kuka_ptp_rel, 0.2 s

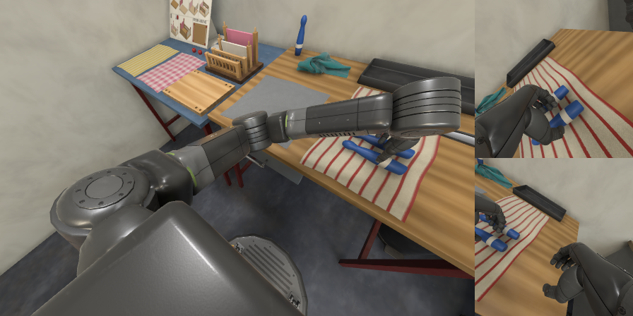R joints 87 71 -62 120 -108 75 -128, 498 -279 914, 0 17 -99, 100 -1 0, 42, tips 15 18 124, 21 75 126, 4 75 126, -12 76 122, -27 78 109. L joints 76 5 -59 94 32 -97 55, 546 -71 849, -1 -3 -100, -98 20 0, 40, tips 15 -19 124, 21 -74 125, 4 -74 125, -13 -75 121, -27 -77 109. Torso joints 171. Base. Head 40 49. Camera 140 48 1237, 35 42 -84, 63 -76 -12

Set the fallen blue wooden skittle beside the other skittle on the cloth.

L: PTP_REL {A1 0.30, A2 -0.17, A3 0.23, A4 0.04, A5 0.18, A6 -0.42, A7 -0.02}
L: GRIP(40.1)
